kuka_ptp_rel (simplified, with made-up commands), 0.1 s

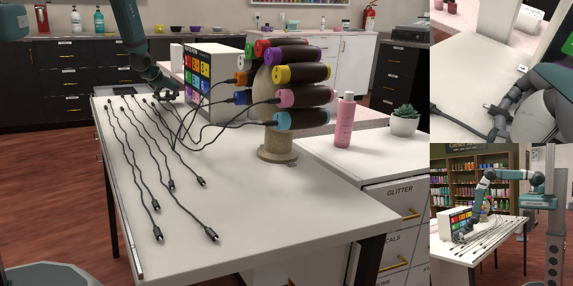R joints -29 76 88 -27 38, 587 334 4, 0 42 -91, 100 0 0, 1, tips 17 35 106, 18 56 108, 6 45 62. Torso joints 787. Camera 254 -1036 370, 34 87 -36, 93 -36 2

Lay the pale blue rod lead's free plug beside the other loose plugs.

PTP_REL {A1 -0.03, A2 0.16, A3 -0.31, A4 0.15, A5 0.02}
GRIP(0.0)
SET_thumb({thumb_x -0.1, thumb_y -7.0, thumb_z 3.0})
SET_index({index_x -1.0, index_y 6.0, index_z 4.0})
